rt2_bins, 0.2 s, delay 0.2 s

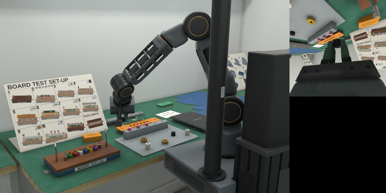R 367 282 942, 53 -22 -82, 37 93 -1, 18. Base. Camera -693 756 1322, 85 -47 -25, -48 -88 -1

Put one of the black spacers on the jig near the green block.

0 121 166 130 127 129 137 231 128 128 128
